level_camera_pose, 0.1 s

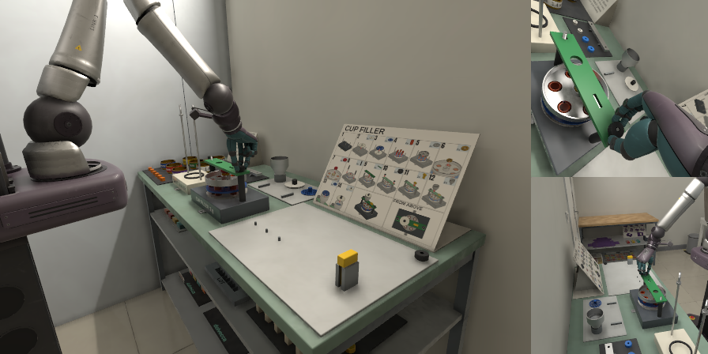R -90 215 883, 0 100 0, 41 0 91, 20, tips 16 30 124, 24 64 125, 6 65 125, -10 40 65, -21 39 58. Base. Camera 382, -1 28 96, 100 5 0
R477554471500600500541500591020t500500500i500500500m500500500r500500500l500500500 B500500500

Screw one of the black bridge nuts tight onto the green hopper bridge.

R478553471500600500552500585004t504533486i497485495m499485493r500500497l501501497
